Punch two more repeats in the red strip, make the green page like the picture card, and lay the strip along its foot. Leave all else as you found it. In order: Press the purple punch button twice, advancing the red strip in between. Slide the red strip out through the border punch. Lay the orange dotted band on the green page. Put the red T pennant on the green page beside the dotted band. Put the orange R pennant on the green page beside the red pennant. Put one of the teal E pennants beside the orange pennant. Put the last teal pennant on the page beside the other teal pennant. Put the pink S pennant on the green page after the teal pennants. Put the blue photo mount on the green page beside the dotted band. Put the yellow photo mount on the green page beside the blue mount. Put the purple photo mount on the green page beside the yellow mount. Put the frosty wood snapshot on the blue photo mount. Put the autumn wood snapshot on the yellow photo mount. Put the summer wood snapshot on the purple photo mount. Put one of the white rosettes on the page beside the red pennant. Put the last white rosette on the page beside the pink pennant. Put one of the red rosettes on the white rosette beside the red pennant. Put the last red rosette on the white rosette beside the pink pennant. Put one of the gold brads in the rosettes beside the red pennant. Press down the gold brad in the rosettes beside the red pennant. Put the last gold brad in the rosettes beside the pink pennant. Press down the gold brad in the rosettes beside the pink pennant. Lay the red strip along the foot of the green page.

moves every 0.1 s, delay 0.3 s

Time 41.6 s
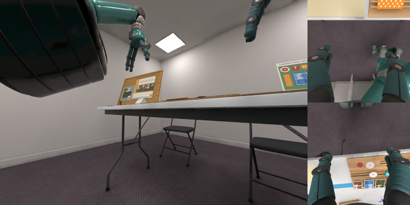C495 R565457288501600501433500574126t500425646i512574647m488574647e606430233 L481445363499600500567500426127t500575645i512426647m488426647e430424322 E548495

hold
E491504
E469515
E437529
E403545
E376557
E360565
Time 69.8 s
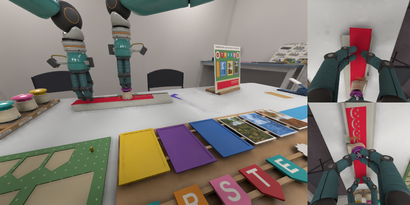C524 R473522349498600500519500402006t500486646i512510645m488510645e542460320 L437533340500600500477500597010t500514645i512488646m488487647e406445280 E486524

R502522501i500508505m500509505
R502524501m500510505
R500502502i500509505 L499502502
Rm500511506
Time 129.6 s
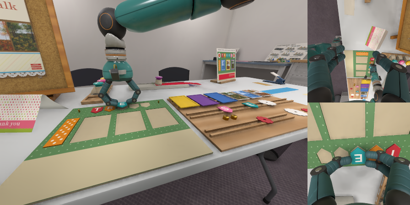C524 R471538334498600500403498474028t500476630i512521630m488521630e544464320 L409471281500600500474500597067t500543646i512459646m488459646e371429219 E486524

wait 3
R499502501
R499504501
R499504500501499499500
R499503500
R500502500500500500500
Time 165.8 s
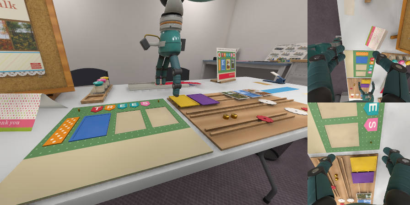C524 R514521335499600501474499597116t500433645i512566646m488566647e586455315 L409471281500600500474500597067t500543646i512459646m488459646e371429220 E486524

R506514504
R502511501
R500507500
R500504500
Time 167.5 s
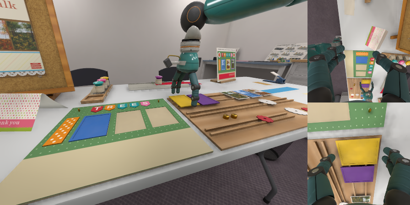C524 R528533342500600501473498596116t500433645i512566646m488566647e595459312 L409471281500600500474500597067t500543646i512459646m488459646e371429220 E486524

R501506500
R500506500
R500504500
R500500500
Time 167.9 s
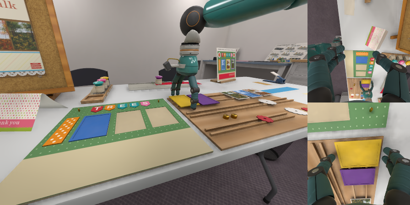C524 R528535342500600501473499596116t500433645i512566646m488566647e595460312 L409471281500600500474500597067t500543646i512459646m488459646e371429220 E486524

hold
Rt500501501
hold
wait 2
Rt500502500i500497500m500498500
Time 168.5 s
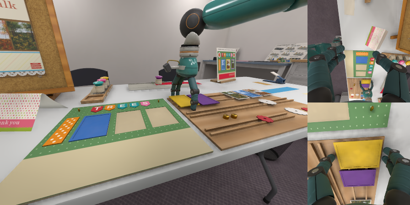C524 R528536342500600501473499596116t500433645i512566646m488566647e595461312 L409471281500600500474500597067t500543646i512459646m488459646e371429220 E486524

Rt500510500i500489500m500490500
Rt500512500i500488500m500488500
Rt500511500i500494500m500490500
Rt500502500
Rt500499501i500496501m500498501
R500500500i500495501
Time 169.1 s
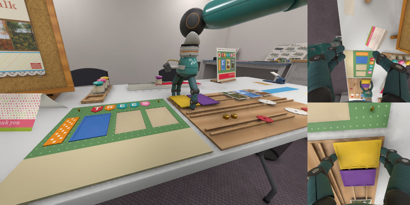C524 R528536342500600501473499596101t500439645i512557646m488558646e595461312 L409471281500600500474500597067t500543646i512459646m488459646e371429220 E486524

Rt500503501i500494501m500496501
Rm500497500
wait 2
R500495500
R499488499
R494478496
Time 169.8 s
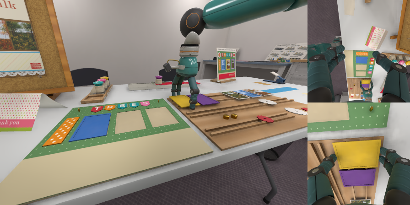C524 R528536342500600501473499596101t500438646i512556647m488556647e595461312 L409471281500600500474500597067t500543646i512459646m488459646e371429220 E486524

R486472491
R471473482
R458479474
R451487468e464494514
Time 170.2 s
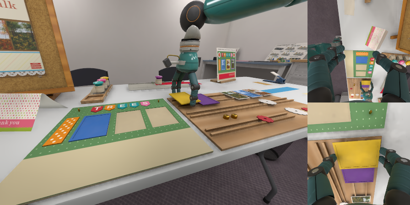C524 R527531341500600501473498596101t500438646i512555647m488556647e595459312 L409471281500600500474500597067t500543646i512459646m488459646e371429220 E486524

R448494466
R448501466
R449506466499500500500
R455513470
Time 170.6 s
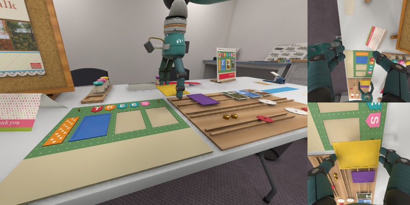C524 R511522331500600502474498596101t500438646i512555647m488556647e584456316 L409471281500600500474500597067t500543646i512459646m488459646e371429220 E486524

R464519476e462510504
R477521485
R488519492
R496515497
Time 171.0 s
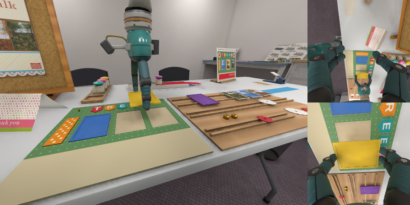C524 R489524317500600501474499596101t500438646i512555647m488556647e564459321 L409471281500600500474500597067t500543646i512459646m488459646e371429220 E486524

R499510499
R499507500
R500505500
hold
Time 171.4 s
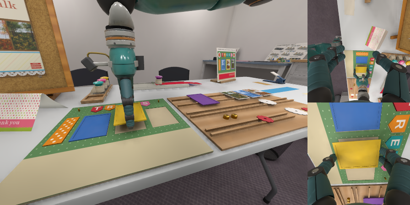C524 R483532312500600501474499596101t500438646i512555647m488556647e556463321 L409471281500600500474500597067t500543646i512459646m488459646e371429220 E486524

R501501500
hold
hold
hold
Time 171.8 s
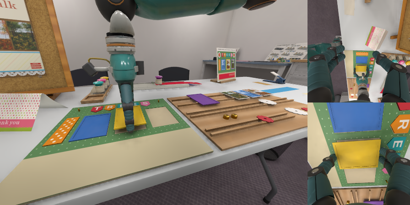C524 R483534312500600501474499596101t500438646i512555647m488556647e556464321 L409471281500600500474500597067t500543646i512459646m488459646e371429220 E486524

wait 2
R499502502500501500500
R499503503
R499504502500501500500
R499503500
hold
R500500500
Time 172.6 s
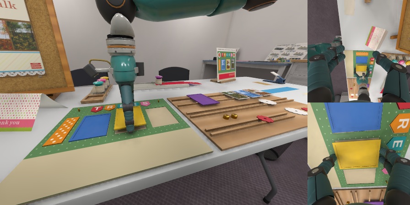C524 R482535313500600501474499597101t500438646i512555647m488556647e556465321 L409471281500600500474500597067t500543646i512459646m488459646e371429220 E486524

hold
hold
hold
R500500500500499500500
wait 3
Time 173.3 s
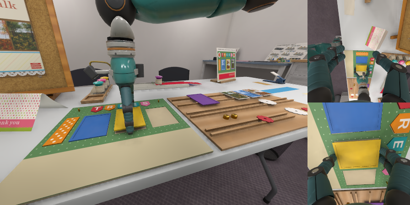C524 R482536313500600501475499597101t500438646i512555647m488556647e556465321 L409471281500600500474500597067t500543646i512459646m488459646e371429220 E486524

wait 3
Rt500502500i500498500m500498500
Rt500501500i500500501m500500501
Rt500499500i500502500m500502500
Rt500497500i500503500m500503500
Rt500496500i500504500m500504500
Ri500506500m500505500
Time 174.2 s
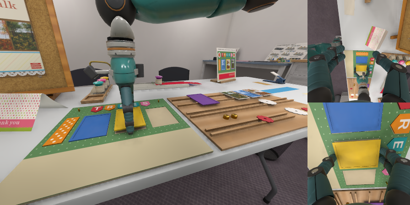C524 R482536313500600501474499597102t500437645i512556647m488557647e556465321 L409471281500600500474500597067t500543646i512459646m488459646e371429220 E486524

Rt500501500m500504500
hold
hold
hold
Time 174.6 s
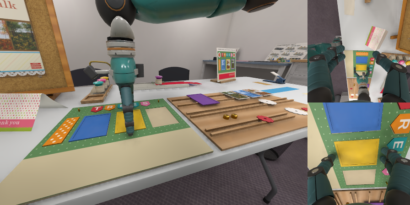C524 R482536313500600501474499597111t500433645i512561647m488561647e556465321 L409471281500600500474500597067t500543646i512459646m488459646e371429220 E486524

R501492500t500498500i500503500m500503500
R503483502
R513472507
R525467513
R539471520e541478495
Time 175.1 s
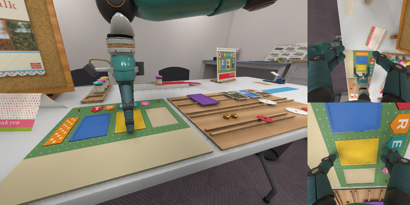C524 R483533313499600501474499597113t500434645i512564647m488564647e556464321 L409471281500600500474500597067t500543646i512459646m488459646e371429220 E486524

R549482525
R554491528
R555497528
R555499528
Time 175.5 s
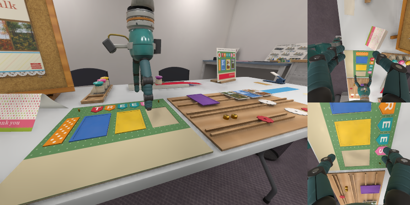C524 R495522320499600501474499597115t500433645i512566647m488566647e567457320 L409471281500600500474500597067t500543646i512459646m488459646e371429219 E486524

R555500529
R555503529e538496480
R555506528e533496480
R549512525e527499482
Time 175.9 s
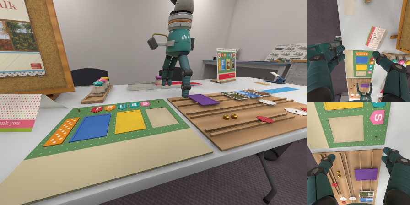C524 R519520332499600501474499597115t500433645i512566647m488566647e589455314 L409471281500600500474500597067t500543646i512459646m488459646e371429219 E486524

R540517521
R526519513
R513517506
R505513503
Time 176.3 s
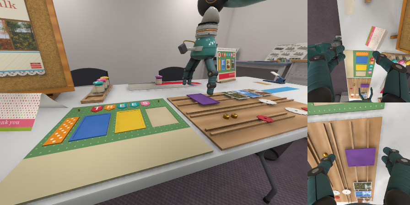C524 R541524343499600501474499597115t500433645i512566647m488566647e604454306 L409470281500600500474500597067t500543646i512459646m488459646e371429220 E486524

R501509501
R500506500
R500504499
hold
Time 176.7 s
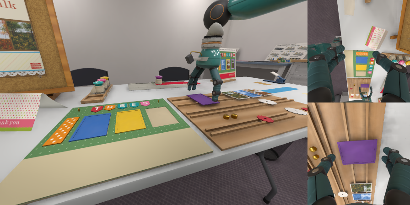C524 R547530346500600501474499597115t500433645i512566647m488566647e607456304 L409471281500600500474500597067t500543646i512459646m488459646e371429220 E486524

hold
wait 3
R499501500
R498503499
R497504498501500501500
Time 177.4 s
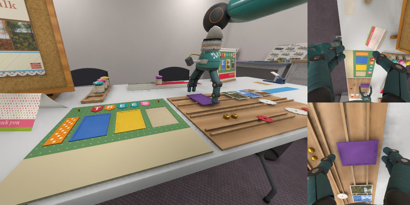C524 R547532346500600501474499597115t500433645i512566647m488566647e607457304 L409471281500600500474500597067t500543646i512459646m488459646e371429220 E486524

R498505498
R499505499
R500506500
R500506500
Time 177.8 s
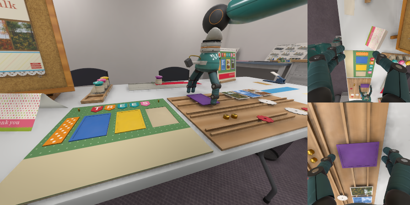C524 R546533346499600502474498597115t500433645i512566647m488566647e607457304 L409471281500600500474500597067t500543646i512459646m488459646e371429220 E486524

R500506500
R500506500
hold
R500500500
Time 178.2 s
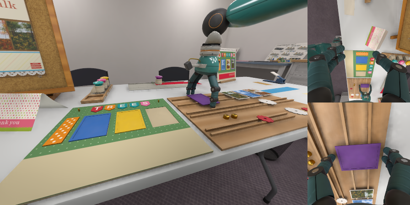C524 R546535346499600502474498597115t500433645i512566647m488566647e607458304 L409471281500600500474500597067t500543646i512459646m488459646e371429220 E486524

hold
hold
hold
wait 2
Rt500507501i500496500m500496500
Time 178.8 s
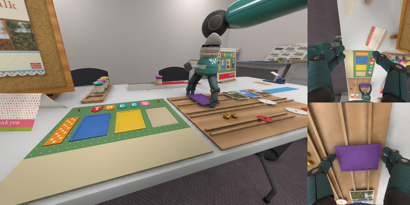C524 R546536346499600502474498597116t500433645i512566647m488566647e607459305 L409471281500600500474500597067t500543646i512459646m488459646e371429220 E486524

R500500500t500513501i500489500m500489500
Rt500512500i500489500m500489500
Rt500502500i500501500m500501500
Rt500501500i500502500m500502500
Rt500503501i500500501m500500501
Ri500498500m500498500
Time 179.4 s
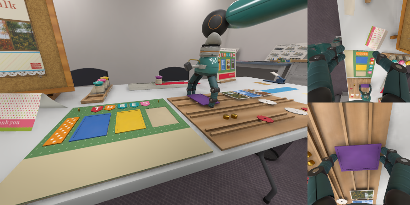C524 R546536346499600501474498597101t500440646i512558647m488558647e607459305 L409471281500600500474500597067t500543646i512459646m488459646e371429220 E486524

Rm500497500
hold
R500499500
R500495500t500503500i500498500
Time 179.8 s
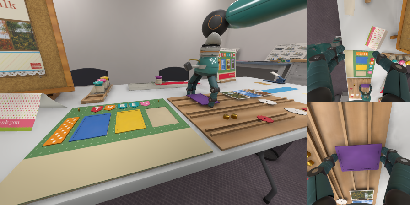C524 R546536346499600502474498597102t500440646i512560647m488560647e607459305 L409471281500600500474500597067t500543646i512459646m488459646e371429220 E486524

R499488499
R494478496
R486473491
R471474483
R459480474499500499500
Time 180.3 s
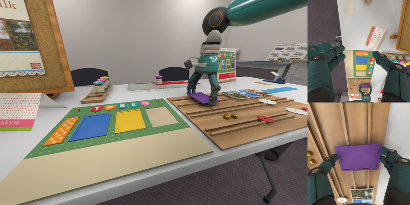C524 R546533345499600502474498597101t500441646i512559647m488559647e607458304 L409471281500600500474500597067t500543646i512459646m488459646e371429220 E486524

R451488470e473498518
R448495468e466498520
R449502467
R452507469
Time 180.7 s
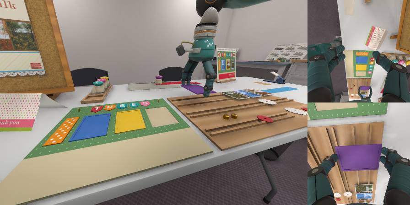C524 R534523338499600502474498597101t500441645i512559647m488559647e602455307 L409471281500600500474500597067t500543646i512459646m488459646e371429220 E486524

R459514474
R468519480
R481520487
R491517494
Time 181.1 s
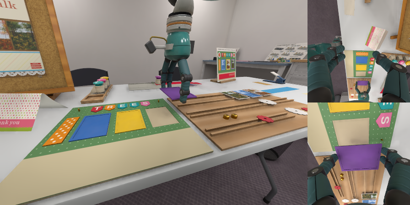C524 R513523324500600501474499597101t500441645i512559647m488559647e586456315 L409471281500600500474500597067t500543646i512459646m488459646e371429220 E486524

R497513498
R499509500
R500506500
R500504500
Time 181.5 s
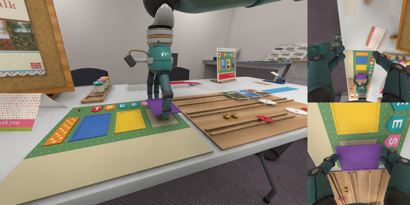C524 R503531318500600501474499597101t500441645i512559647m488559647e577462319 L409471281500600500474500597067t500543646i512459646m488459646e371429220 E486524

R500503500
hold
hold
hold
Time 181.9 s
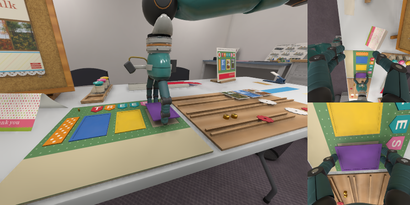C524 R503534318500600501474499597101t500441645i512559647m488559647e577463319 L409471281500600500474500597067t500543646i512459646m488459646e371429220 E486524

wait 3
R500501499
R500503499
R500504499
R500504499
hold
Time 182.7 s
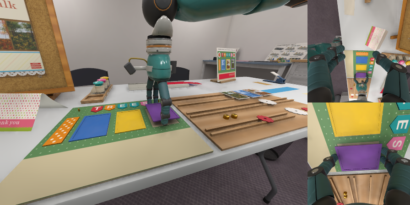C524 R503535318499600501474499597101t500441645i512559647m488559647e577464319 L409471281500600500474500597067t500543646i512459646m488459646e371429220 E486524

hold
hold
hold
hold
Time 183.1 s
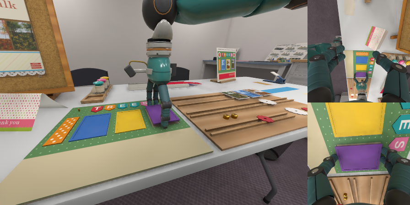C524 R503536318499600501474499597101t500441645i512559647m488559647e577465319 L409471281500600500474500597067t500543646i512459646m488459646e371429220 E486524

R500500501
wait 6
Rt500501500i500499500m500499500
Rt500501500i500500501m500500501
Rt500498500i500502500m500502500
Rt500497500i500503500m500503500
Rt500497500i500503500m500503500
Rt500497500m500502500
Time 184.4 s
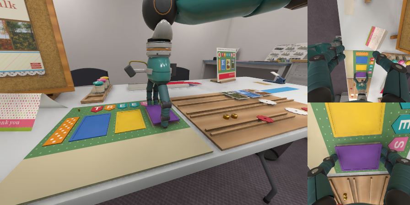C524 R503536318499600501474499597102t500440645i512560647m488560647e577465319 L409471281500600500474500597067t500543646i512459646m488459646e371429220 E486524

hold
hold
hold
hold
R500492500t500503500
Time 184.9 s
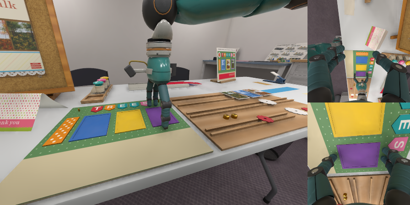C524 R503536318499600501474499597110t500436645i512563647m488563647e577465319 L409471281500600500474500597067t500543646i512459646m488459646e371429220 E486524

R503483501t500507501i500497501m500497501e503487499
R513472506t500503500i500497500m500497500
R526466512t500501500i500499500m500499500
R540471518t500502500i500499500m500498500
R551482522t500503501i500499500
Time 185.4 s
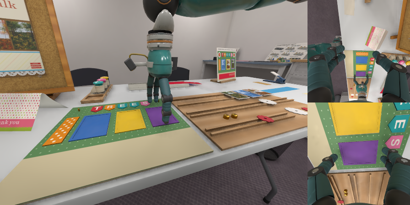C524 R504531318499600501474499597105t500440646i512562647m488562647e577462319 L409470281500600500474500597067t500543646i512459646m488459646e371429220 E486524

R556492524t500499500i500500499m500500499
R558497524t500502500i500497500m500497500e544492473
R557499525t500499500i500500499m500500499e538490472
R557500525t500498500
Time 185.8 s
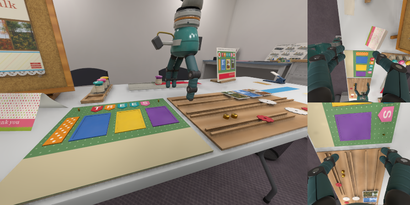C524 R522520326499600501474499597101t500442646i512561647m488560647e593455312 L409470281500600500474500597067t500543646i512459646m488459646e371429220 E486524

R557501525m500501500
R557500524
R557500524
R557500525
